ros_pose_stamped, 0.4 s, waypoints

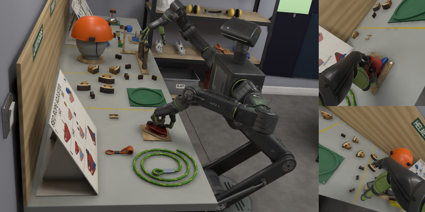R 394 -305 1081, 0 1 -100, 100 -9 0, 96, tips 15 -12 123, 21 106 124, 4 106 125, -13 107 122, -28 104 102. L 433 283 881, 1 0 -100, -88 47 -1, 10, tips 20 -31 107, 18 -66 108, 7 -45 63, -10 -43 56, -22 -42 51. Base. Camera 782 1623 1659, -21 -87 -44, -98 18 12
right_pose: {position: {x: 0.3945, y: -0.3046, z: 1.0805}, orientation: {x: -0.739, y: -0.674, z: -0.004, w: 0.002}}
right_gripper: {position: 0.0960}
right_thumb: {thumb_x: 0.0150, thumb_y: -0.0120, thumb_z: 0.1231}
right_index: {index_x: 0.0211, index_y: 0.1057, index_z: 0.1242}
right_middle: {middle_x: 0.0040, middle_y: 0.1063, middle_z: 0.1253}
right_ring: {ring_x: -0.0125, ring_y: 0.1067, ring_z: 0.1216}
right_little: {little_x: -0.0281, little_y: 0.1044, little_z: 0.1022}
left_pose: {position: {x: 0.4332, y: 0.2834, z: 0.8808}, orientation: {x: -0.514, y: 0.858, z: -0.003, w: 0.006}}
left_gripper: {position: 0.0096}
left_thumb: {thumb_x: 0.0196, thumb_y: -0.0307, thumb_z: 0.1068}
left_index: {index_x: 0.0177, index_y: -0.0656, index_z: 0.1079}
left_middle: {middle_x: 0.0065, middle_y: -0.0449, middle_z: 0.0629}
left_ring: {ring_x: -0.0097, ring_y: -0.0426, ring_z: 0.0557}
left_little: {little_x: -0.0219, little_y: -0.0416, little_z: 0.0507}
base: {forward: 0.0000, left: 0.0000, turn_left: 0.000}

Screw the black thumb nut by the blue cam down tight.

right_pose: {position: {x: 0.3944, y: -0.3045, z: 1.0805}, orientation: {x: -0.739, y: -0.674, z: -0.004, w: 0.002}}
right_thumb: {thumb_x: 0.0149, thumb_y: -0.0120, thumb_z: 0.1231}
left_pose: {position: {x: 0.4343, y: 0.2840, z: 0.8802}, orientation: {x: -0.510, y: 0.860, z: -0.004, w: 0.003}}
left_gripper: {position: 0.0203}
left_thumb: {thumb_x: 0.0176, thumb_y: -0.0226, thumb_z: 0.1068}
left_index: {index_x: 0.0167, index_y: -0.0728, index_z: 0.1080}
left_middle: {middle_x: 0.0065, middle_y: -0.0429, middle_z: 0.0699}
left_ring: {ring_x: -0.0097, ring_y: -0.0416, ring_z: 0.0597}
left_little: {little_x: -0.0219, little_y: -0.0406, little_z: 0.0537}
base: {forward: 0.0001, left: -0.0004, turn_left: 0.000}
